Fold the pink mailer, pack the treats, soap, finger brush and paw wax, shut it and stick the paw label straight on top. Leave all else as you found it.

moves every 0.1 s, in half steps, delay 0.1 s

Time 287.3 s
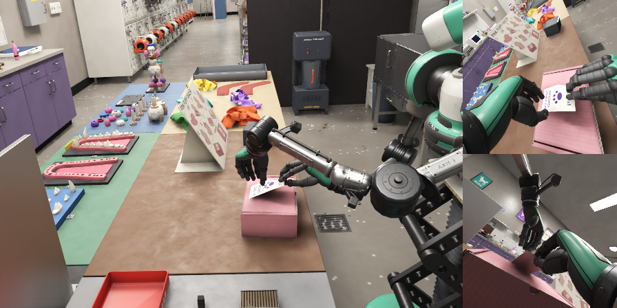C524 R530641513407534513466406501000t515541624i520552626m504552624r488546620l473549610e639650570 L511633506509599507536504407024t515472624i521434626m504433625r487433621l473431609e577605431

R517530498 L506524512
R511520498
L502506501
hold
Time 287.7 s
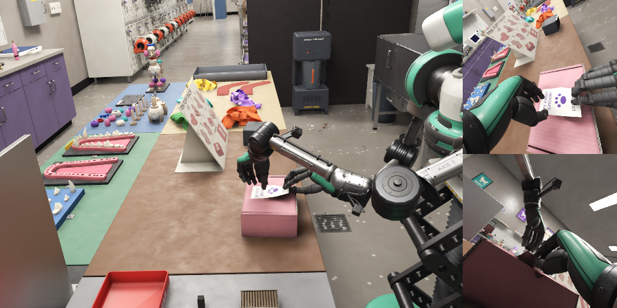C524 R533646512407534512466406501000t515541624i520552626m504552624r488547621l473549610e641651571 L512637508509599507536504407024t515472624i521434626m504433625r487433621l473431609e578607432

hold
hold
L506520522
L511538541
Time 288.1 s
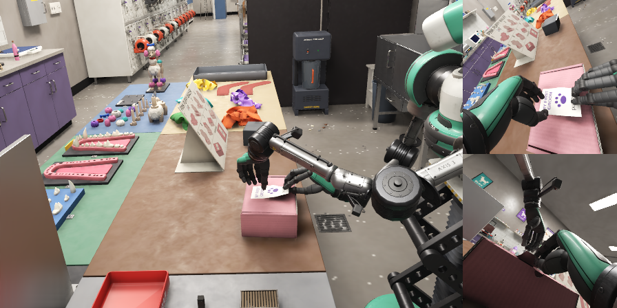C524 R533646512407534513466406501000t515541624i520552626m504552623r488547621l473549610e641651571 L512637508509599507536504407024t515472624i521434626m504433625r487433621l473431609e578607432

L512544537
L505530516
L500524503
L501520498
